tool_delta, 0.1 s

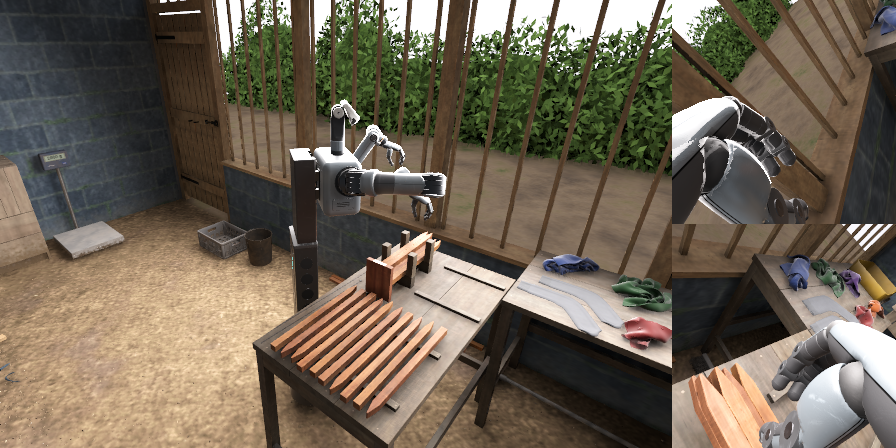R 414 780 1693, 0 100 -1, 97 0 -23, 31, tips 17 23 124, 26 70 125, 6 71 124, -15 70 121. L 347 649 2121, 19 98 0, -98 19 -3, 32, tips 17 -23 123, 26 -71 125, 6 -71 124, -15 -72 121. Base. Camera 1815, 0 44 90, 100 0 0

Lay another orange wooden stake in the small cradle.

R496498498500501500499t500501500i500500500r500500500 L503502496500500500501t500500500i500500500m500500500r500500500 B500500455
